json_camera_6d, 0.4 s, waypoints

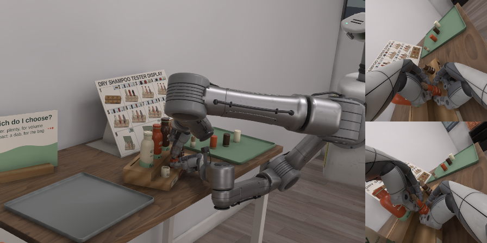R -26 143 1685, -91 8 40, 37 -24 90, 11, tips 15 32 134, 17 69 135, 7 48 68, -11 46 60. L -27 110 1675, -35 87 36, -9 35 -93, 12, tips 16 -37 133, 26 -66 135, 7 -64 134, -11 -46 61. Base. Camera 1497, 7 -96 -28
{"right": {"position": [-0.026, 0.143, 1.685], "rotation": [-0.167, -0.968, -0.186, 0.373, -0.236, 0.897], "gripper": 0.011, "thumb": [0.015, 0.032, 0.134], "index": [0.017, 0.069, 0.135], "middle": [0.007, 0.048, 0.068], "ring": [-0.011, 0.046, 0.060]}, "left": {"position": [-0.027, 0.110, 1.675], "rotation": [0.933, 0.357, 0.048, -0.085, 0.348, -0.933], "gripper": 0.012, "thumb": [0.016, -0.037, 0.133], "index": [0.026, -0.066, 0.135], "middle": [0.007, -0.064, 0.134], "ring": [-0.011, -0.046, 0.061]}, "base": [0.000, 0.000, 0.000]}

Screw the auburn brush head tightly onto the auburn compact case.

{"right": {"position": [-0.027, 0.143, 1.686], "rotation": [-0.166, -0.968, -0.186, 0.373, -0.236, 0.897], "gripper": 0.000, "thumb": [0.016, 0.048, 0.129], "index": [0.019, 0.056, 0.131], "middle": [0.007, 0.048, 0.068], "ring": [-0.011, 0.046, 0.060]}, "left": {"position": [-0.029, 0.109, 1.673], "rotation": [0.880, 0.421, -0.221, -0.371, 0.318, -0.872], "gripper": 0.000, "thumb": [0.016, -0.054, 0.127], "index": [0.024, -0.057, 0.132], "middle": [0.006, -0.058, 0.131], "ring": [-0.011, -0.046, 0.060]}, "base": [0.000, 0.000, 0.000]}
